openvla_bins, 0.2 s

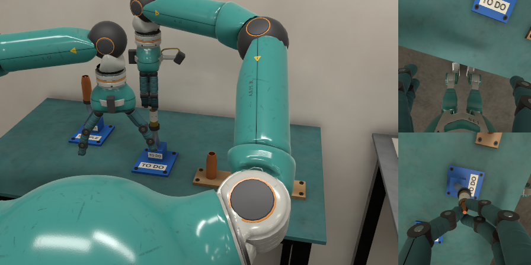R -118 -73 1089, -2 87 50, 4 50 -87, 0, tips 0 -9 145, 12 9 147, -12 1 144. L -175 29 963, -1 87 50, 100 -2 5, 126, tips 0 75 145, 12 -74 147, -12 -74 147. Base. Camera 1502, 1 -87 -50

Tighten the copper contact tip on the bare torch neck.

129 127 129 128 204 172 1 128 128 128 128 128 128 128 128 128 128 128 128 128 128 128 255 128 128 128 128 128 128 128 128 128 128 128 128
